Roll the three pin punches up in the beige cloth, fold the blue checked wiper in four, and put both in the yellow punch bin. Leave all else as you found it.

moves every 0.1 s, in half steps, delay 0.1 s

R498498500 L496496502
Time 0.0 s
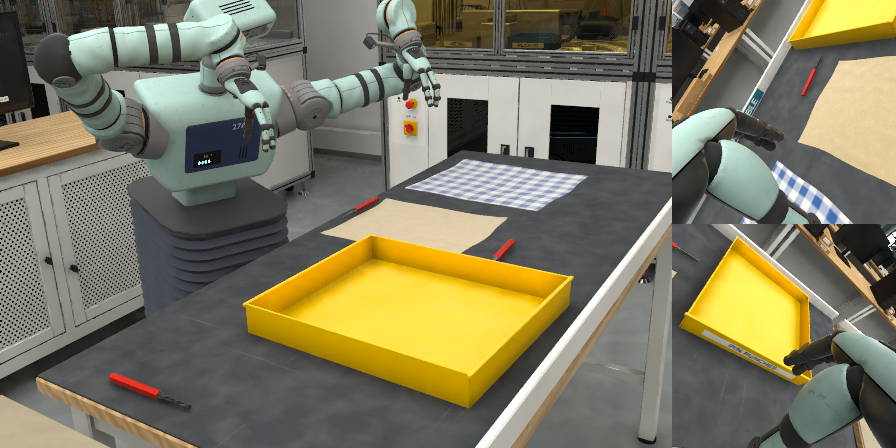C520 R459578584500600500550500413081t513490603i518589604m503590605e374537587 L542578664500600500450500587081t513510603i518411604m503410605e543575744

hold
R498500502504502496500
R498502504512508492500e496504498
R500504508520512488500 L498496500
R502506510526518482500e490506496
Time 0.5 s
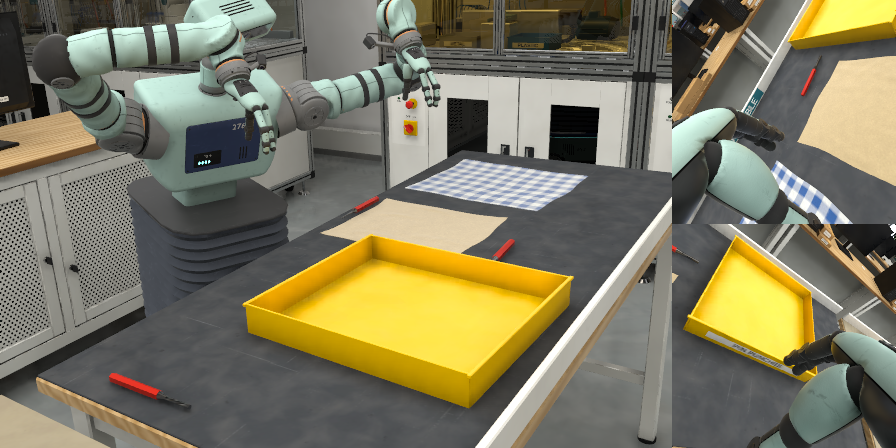C520 R459579585504600506547504412081t513490603i518589604m503590605e373538587 L542578664500600500450500587081t513510603i518411604m503410605e543575744

R502508510534524478500e484504498
R504508514544530474500e480510496
R508506514552538470500e478514494
R510500512562546466500e474514496
R512490512572554464500e470514496
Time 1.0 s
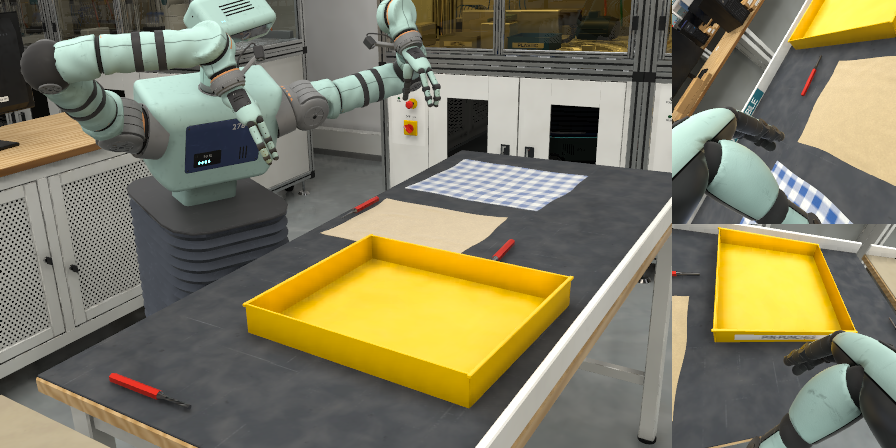C520 R463581589533586539524532408081t513490603i518589604m503590605e368540586 L542578664500600500450500587081t513510603i518411604m503410605e543575744

R514482506580562462500e468516496
R514470496590570462500e466516498
R512462482600576462500e462520498
R508454464610584461500e460522500
R500448442622588461500e458522502
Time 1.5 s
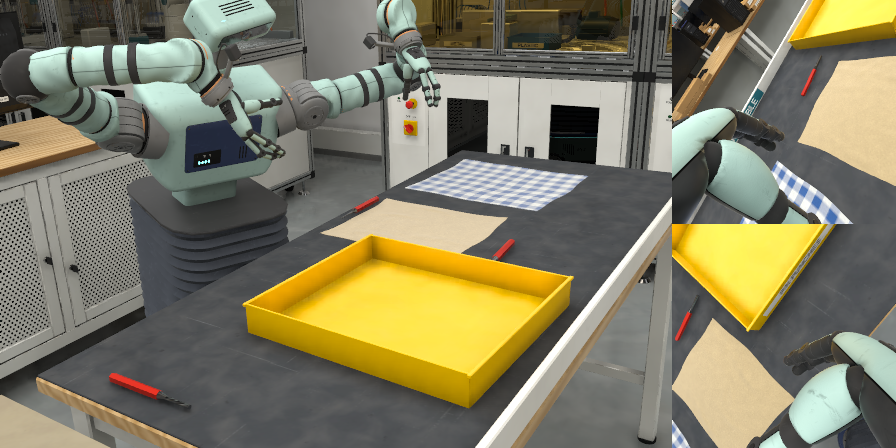C520 R469572588586523546499591458081t513490603i518589604m503590605e359543586 L542578664500600500450500587081t513510603i518411604m503410605e543575744

R490448420632590461500e458522504
R476452400638592461500e458522506
R459464382644592457500e460524506
R437480368648592451500
R417496360650590445500
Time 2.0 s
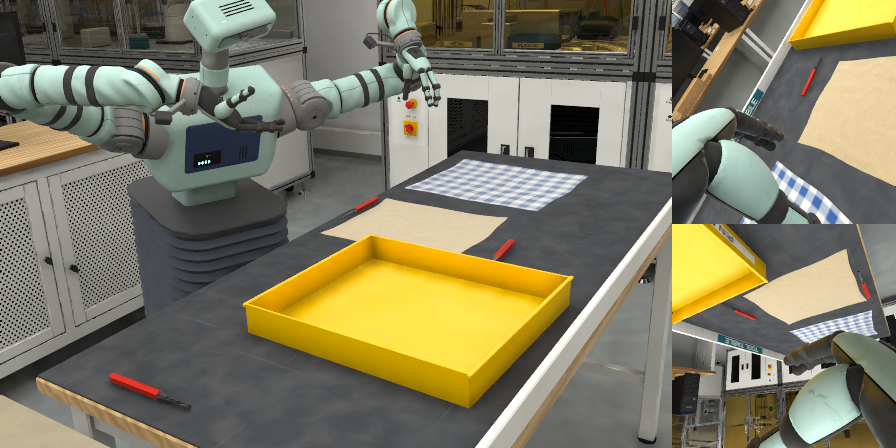C520 R463559558587482453546563563081t513490603i518589604m503590605e346548587 L542578664500600500450500587081t513510603i518411604m503410605e543575744

R397516357648590437500
R377534359644592429500
R353552363636598423500e462520518
R329566371622608419500e466514520
R309574387604616419500e470514518
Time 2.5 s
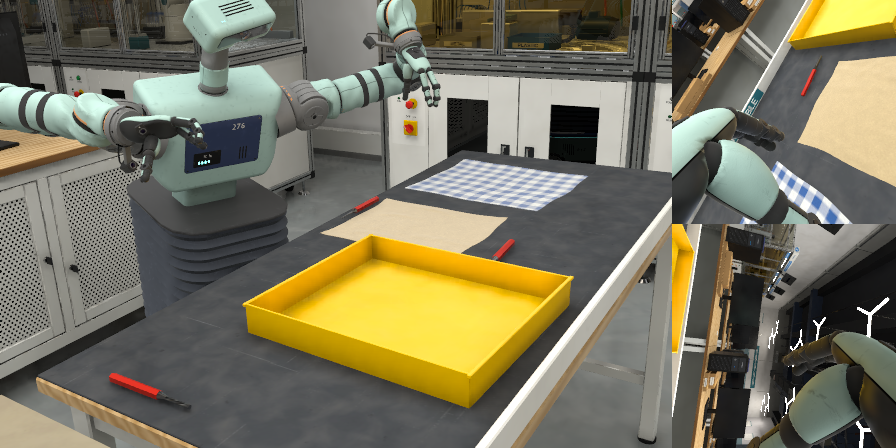C520 R428571518528550418585447496081t513490603i518589604m503590605e334555592 L542578664500600500450500587081t513510603i518411604m503410605e543575744

R298584413586620428500e476514514
R296584443570618440500e482508512
R304580473558612454500e488506510
R322572501550604466500e492504506
R344566521544594474500e494504504
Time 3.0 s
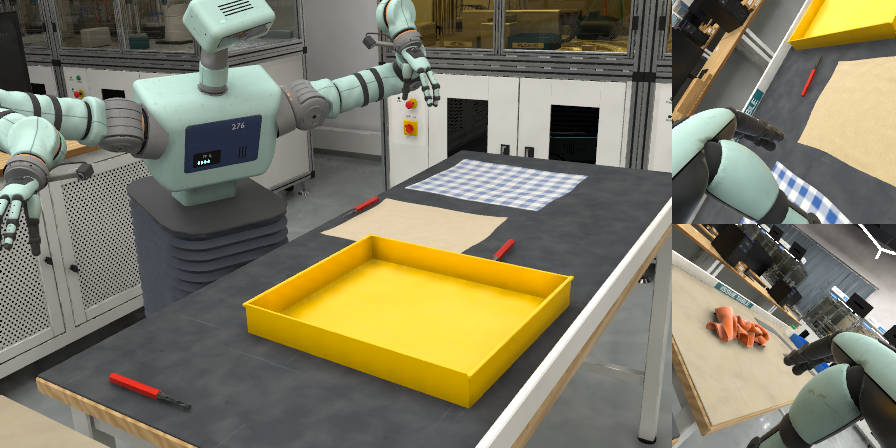C520 R374596502502591458488459410081t513490603i518589604m503590605e326558597 L541578664500600500450500587081t513510603i518411604m503410605e543575744

R366554537538582482500e498500502
R388544545532572488500
R408536548528562492500
R428528546524550494500
R444520540520538496500
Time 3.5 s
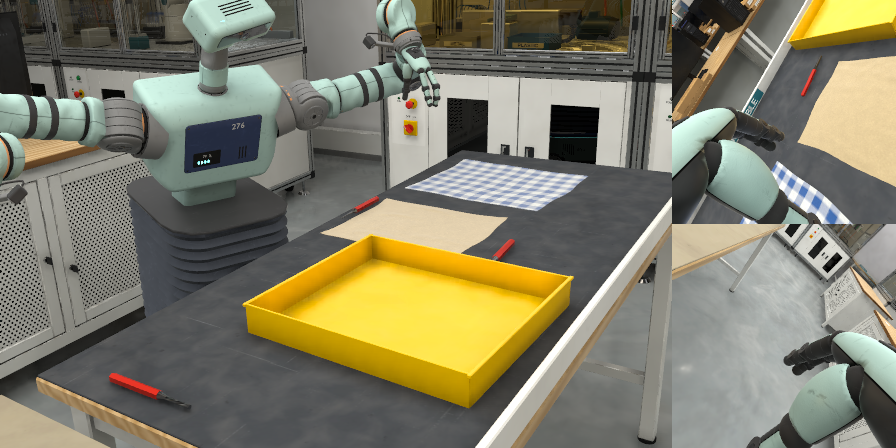C520 R342610513499599489426492433081t513490603i518589604m503590605e323560600 L542578663500600500450500587081t513510603i518411604m503410605e543575744

R460512532516528498500
R474506522512520500500
R486500512506510500500
R496498506502504500500
hold
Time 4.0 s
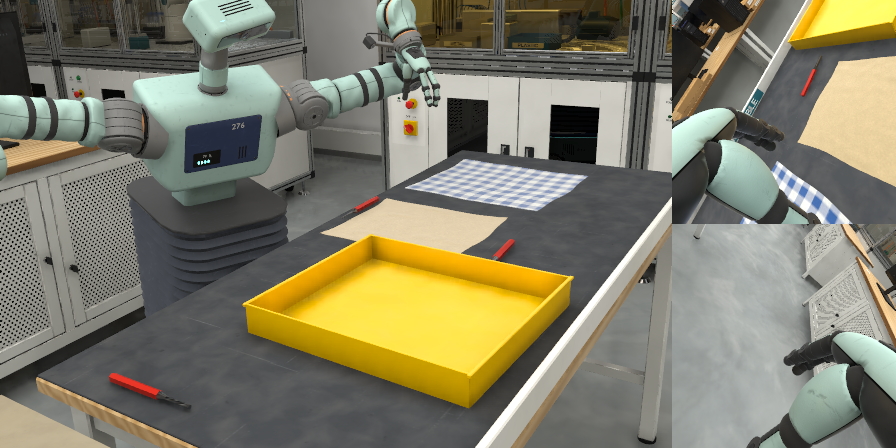C520 R334613520501600500414500449081t513490603i518589604m503590605e322561600 L542578663500600500450500587081t513510603i518411604m503410605e543575744

R500496502
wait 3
R500494504
hold
R500494504
hold
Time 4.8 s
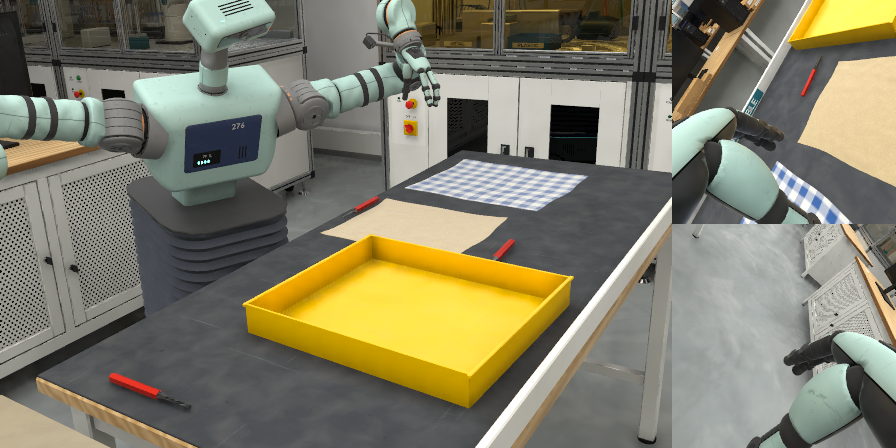C520 R334613520500600500414500449081t513490603i518589604m503590605e322561600 L542578663500600500450500587081t513510603i518411604m503410605e543575744

hold
hold
hold
Le508512488
Le514522474
Le516528474
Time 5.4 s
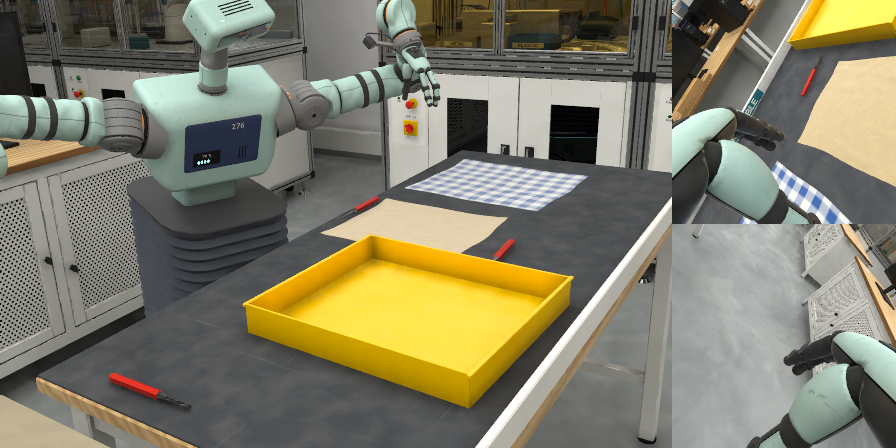C520 R334613520500600500414500449081t513490603i518589604m503590605e322561600 L541578664500600500450500587081t513510603i518411604m503410605e544576743

Le514524474
Le514522472
R498496502 Le512526470
Re508492494 L498498502t500499500i500501500m500502500e512526468
L492504480t500493501i500507501m500507500e510506470
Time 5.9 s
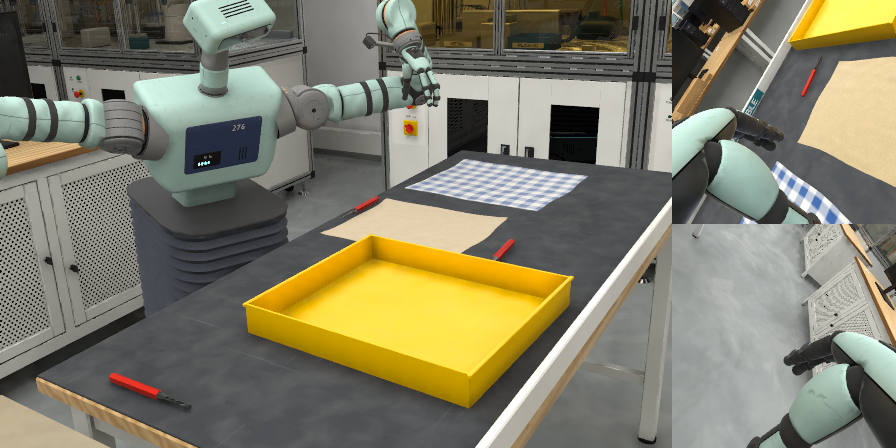C520 R334613520500600500414500449081t513490603i518589604m503590605e322562600 L542578663500600500450500587081t513510603i518411604m503410605e548583736

L484514452t500489501i500512501m500512500e508484468
Re504502492 L478524426500498500500t500485501i500514501m500512500e510470462
L474526410t500487500i500512500m500512500e508454454
Re506494496 L472526406t500488500i500511500m500512500e510460442
L474528406496498500500t500497500i500501500m500502500e516498412
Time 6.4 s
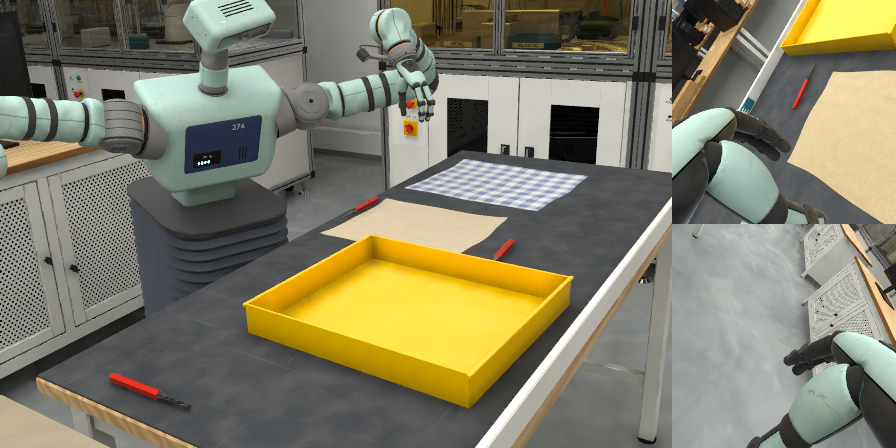C520 R334613520500600500414500449081t513490603i518589604m503590605e322562600 L537584646500600502449498586054t513494605i518428606m503426605e550577726

L472526404t500486498i500508499m500505499
L470530402t500496500i500504500m500503500
L470528402496500500500t500492499i500506499
L470528402496498500500t500503500i500500501m500500501
L470528404i500499500m500502500e479542390
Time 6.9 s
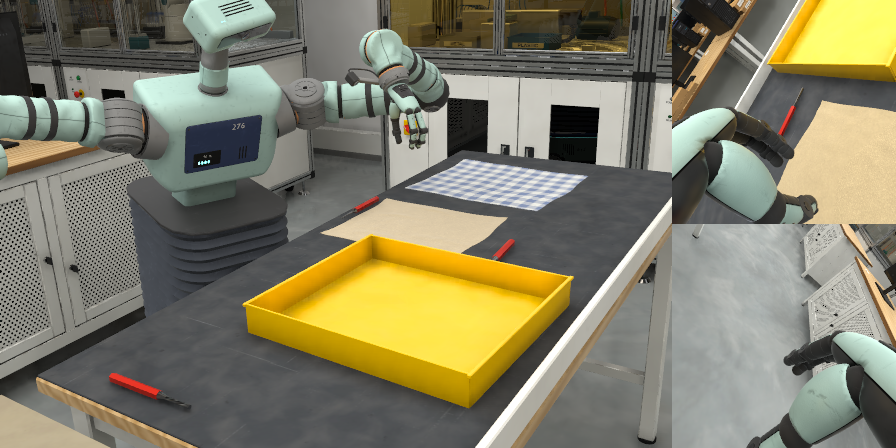C520 R334613520500600500414500449081t513490603i518589604m503590605e322561600 L529592619500600501448499585037t513484604i518436605m504433605e552580699

L470528404t500503501e471544396
L472530404498498500500e462540402
L472530404
L472530404
L472530404496498500500
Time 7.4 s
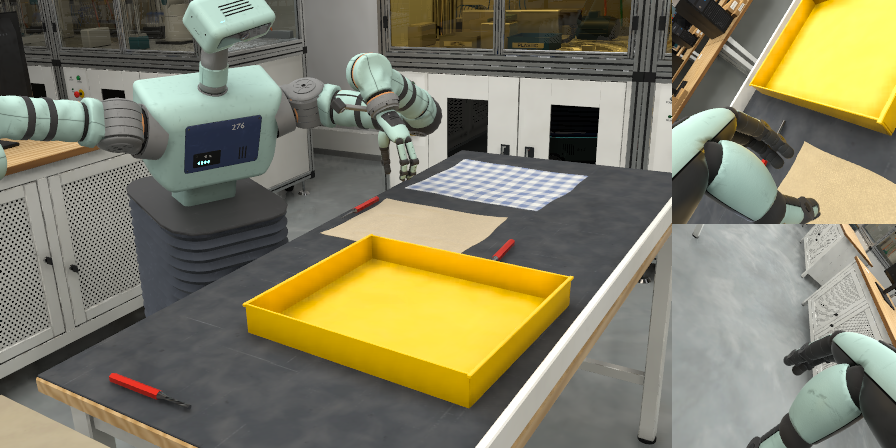C520 R334613520500600500414500449081t513490603i518589604m503590605e322561601 L522600591500600502446498584040t513487605i518434605m504434605e544588671

L472530406
L472530406
L474530406496498498500
L474530406
L476528416496498500500
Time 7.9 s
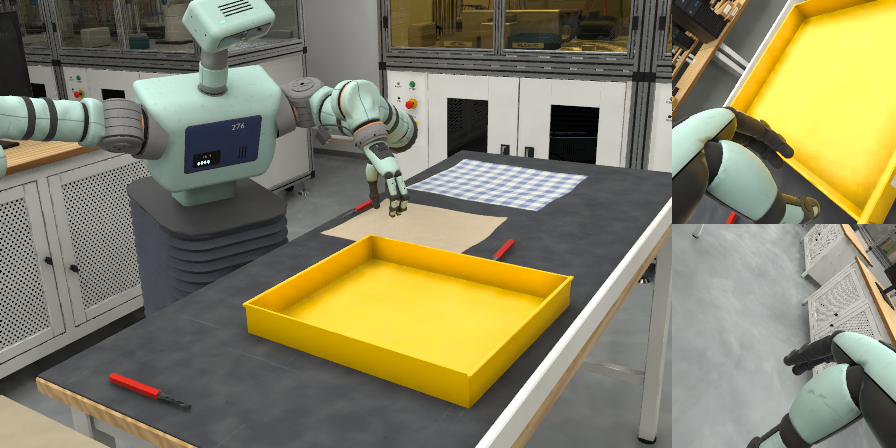C520 R334613520500600500414500449081t513490603i518589604m503590605e322561601 L514608565500600501445499584040t513487605i518434605m504434605e528592651

L480524432
L488514460
L496504488
hold
hold
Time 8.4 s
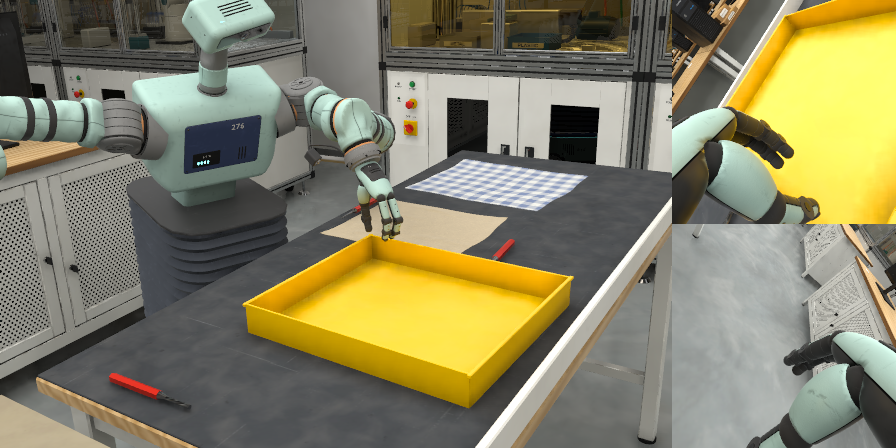C520 R334613520500600500414500449081t513490603i518589604m503590605e322561601 L511613552500600500445500583040t513487605i518434605m504434605e515590641

hold
hold
L502496504
L502494506
hold
hold
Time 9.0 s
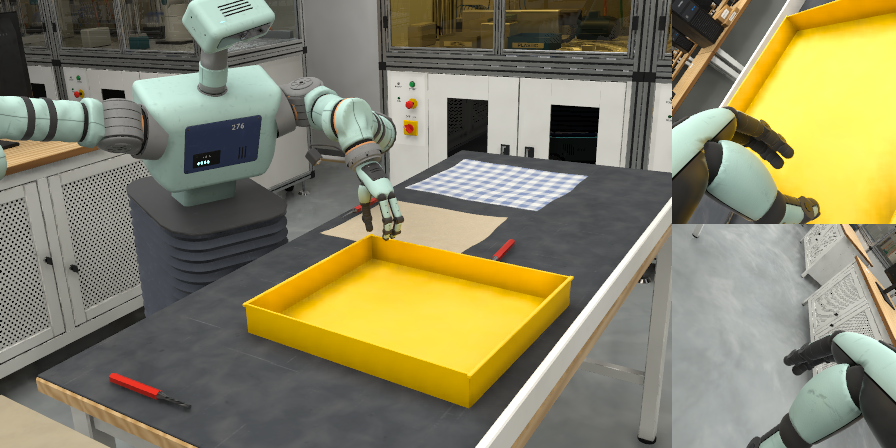C520 R334613520500600500414500449081t513490603i518589604m503590605e322561601 L511613552500600500444500583040t513487605i518434605m504434605e515590642

hold
B501499502
B506495512
B514489527
B522483542
B529478554
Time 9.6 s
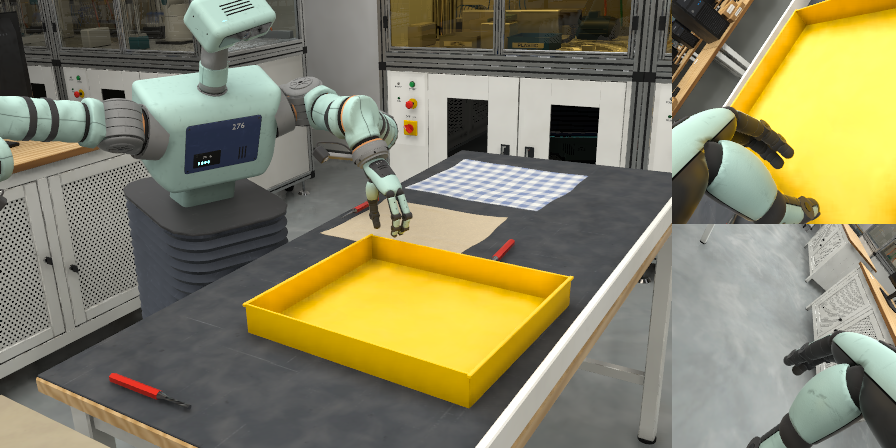C520 R341612514501600500416500446081t513490603i518589604m503590605e326561593 L517612553500600499441501581040t513487605i518434605m504434605e517590642

B534475563
B537473568
B537473569
B535474566
B531477558
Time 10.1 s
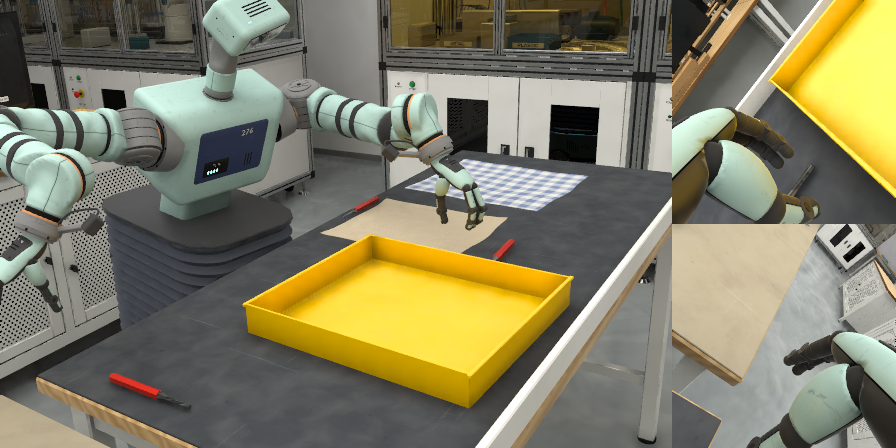C520 R388613480500600500431501427081t513490603i518589604m503590605e354561555 L550613560500600500424500565040t513487605i518434605m504434605e529590648

B525481547
B518486533
B509493517
hold
hold
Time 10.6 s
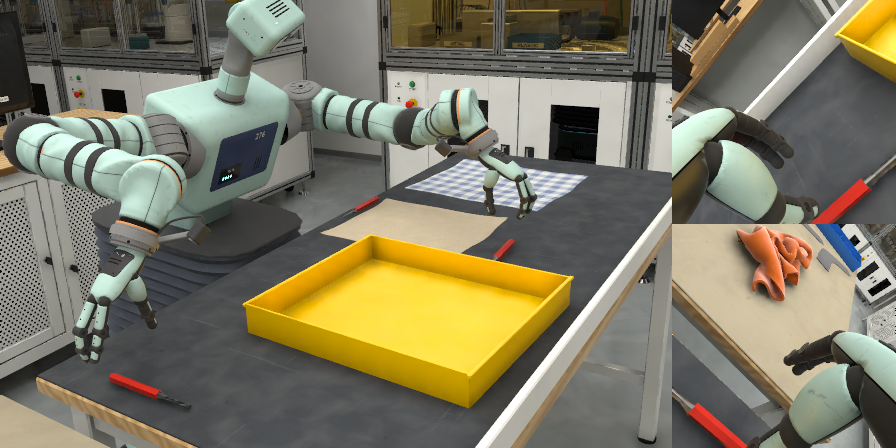C520 R423613465500600500443500418081t513490603i518589604m503590605e377561534 L570613568500600500415500552040t513487605i518434605m504434605e537590653

hold
hold
hold
hold
hold
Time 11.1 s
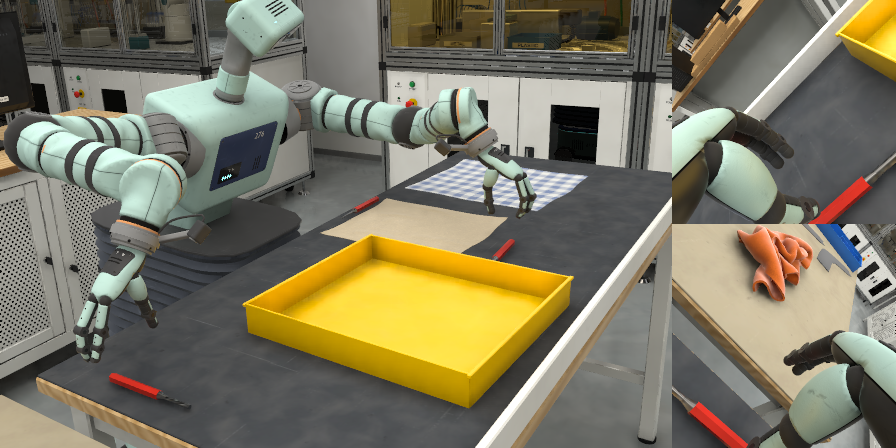C520 R423613465500600500443500418081t513490603i518589604m503590605e378561534 L570613569500600500415500552040t513487605i518434605m504434605e536590652

hold
hold
Rm500499500 L500498504
R504500508t500506501i500494501m500494500 L500504508
R506504512t500511501i500489501m500488500 L502508514
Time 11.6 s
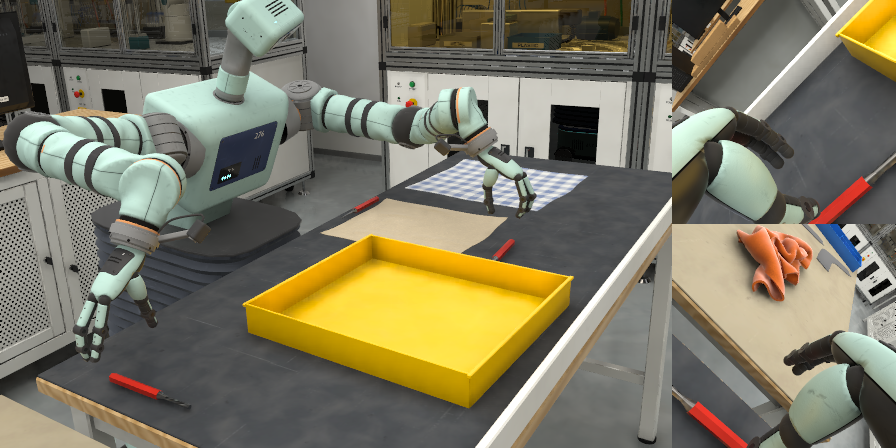C520 R422613466500600500443500418081t513490603i518589604m503590605e377561534 L570613569500600500415500552040t513487605i518434605m504434605e536590652

R504502510t500511501i500488501m500488500 L502506512
R502498506500498500500t500512500i500489500m500488500
Rt500512500i500489500m500488500
Rt500511500i500490500m500489500
Rt500509500i500495500m500497500
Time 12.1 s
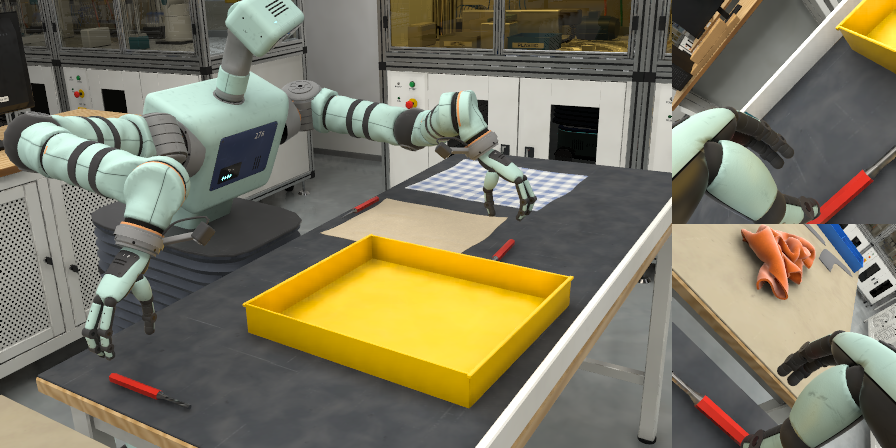C520 R424614467500600500444500417054t513506605i518572606m504573605e377561534 L570614570500600500415500552040t513487605i518434605m504434605e537592654

Rt500501500i500499500m500499500
R500494504t500502500i500497500m500498500
Rt501515497i500488498m500493498
Rt500501500i500498500m500498500
Ri500502500
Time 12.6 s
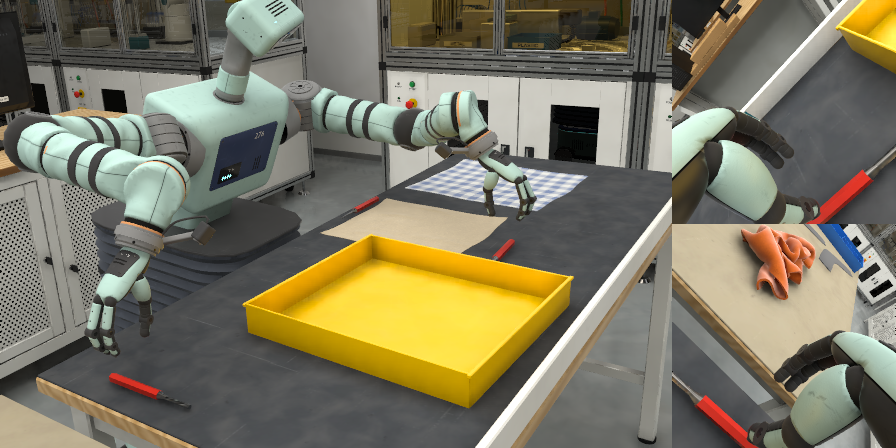C520 R424614467500600500444500417037t513515604i518563605m504565605e377561534 L570614570500600500415500552040t513487605i518434605m504434605e537592654

hold
hold
R498524508t500499500 L498526508500498502500
R498554512498500502500 L496556510
R498570510 L496570508
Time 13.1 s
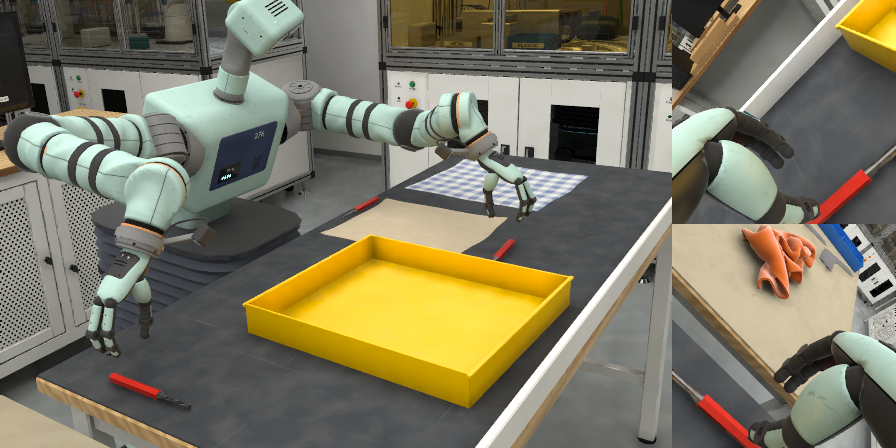C520 R423617467500600500444500417039t513513605i518565605m504565605e377562534 L570617571500600500414500552040t513487605i518434605m504434605e537593654

R498570506 L498570506
R498552504 L498554506
R498530504e514506492 L496532504
R498510504e510506494 L496512504
R498504504
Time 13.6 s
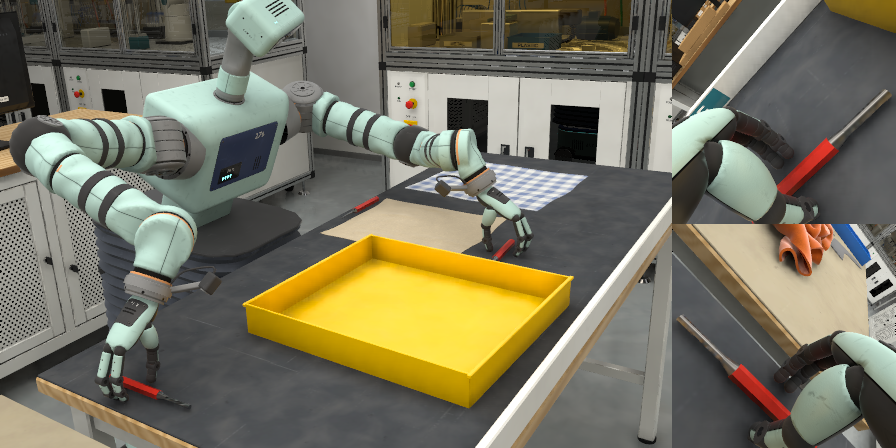C520 R423633468499600499444499417039t513513604i518565605m504566605e380563532 L570633571500600500414500552039t513486605i518434605m503435605e537602657

hold
Rt498499500 Lt500502500
R500502502
R500498502 L500500502t500503499
R500494502 L500494502
Rt498499500
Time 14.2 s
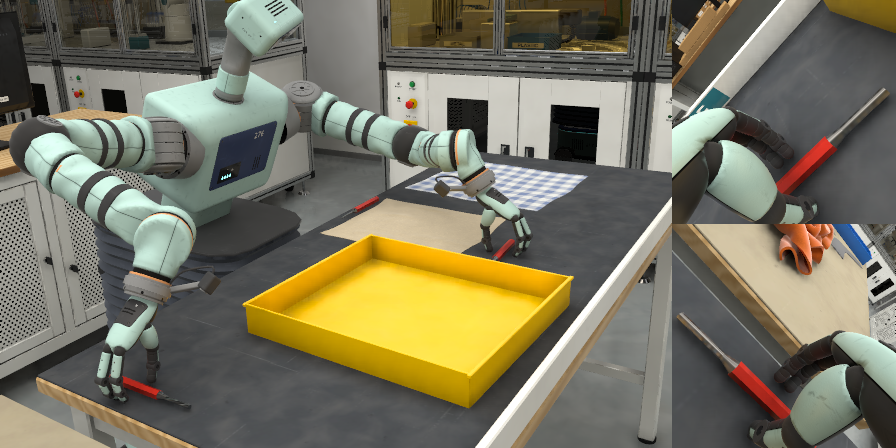C520 R423633468500600500444499417039t514514604i518565605m504566605e380563532 L570633572499600500414500552039t513486604i518435605m504434605e537602657

Rt498499500 Lt500500501
Lt500499501
hold
hold
Rt501500500
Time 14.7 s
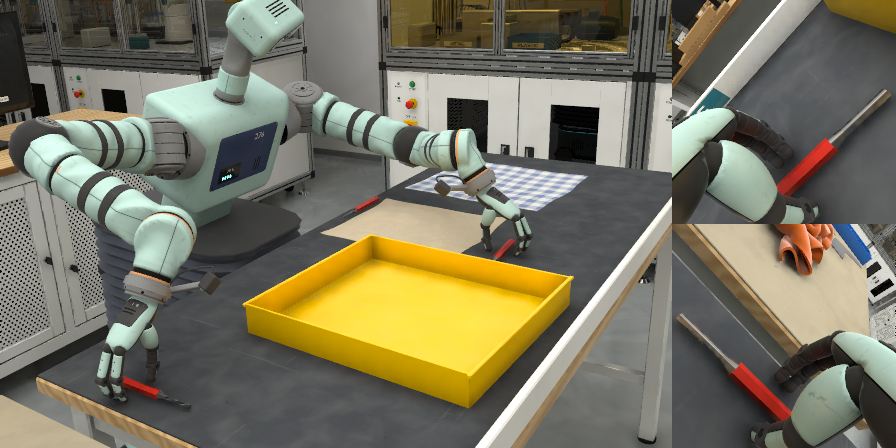C520 R423632468500600500444499417040t512513604i518565605m504566605e380563532 L570632572499600500414500552040t513487605i518435605m504435605e537602657

Rt501505500i500495500m500495500 Lt500495500i500505500m500505500
hold
Ri500495500m500495500 Lt500495500i500505500m500505500
Rt500504500i500495500m500495500 Lt500495500i500505500m500505500
Rt500504500i500495500m500495500 Lt500495500i500504500m500505500
Rt500504500i500495500m500495500 Lt500495500i500505500m500505500
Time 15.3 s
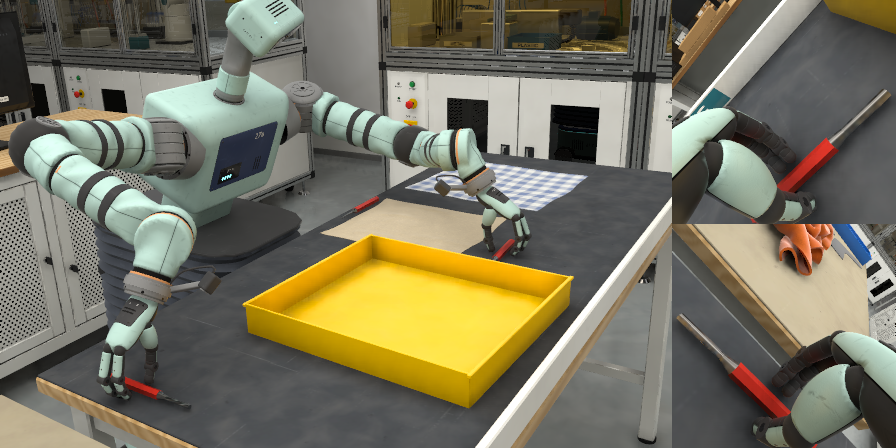C520 R423632468499600500444499417029t513518604i518560605m504560605e380563532 L570632572499600500414499552028t513481605i518440605m504441605e537602657

Rt500504500i500495500m500495500 Lt500495500i500505500m500505500
Rt500504500i500495500m500495500 Lt500495500i500505500m500505500
Rt500504500i500495500m500495500 Lt500495500i500505500m500505500
Rt500504500i500495500m500495500 Lt500495500i500505500m500505500
Rt500504500i500495500m500495500 Lt500495500i500505500m500505500
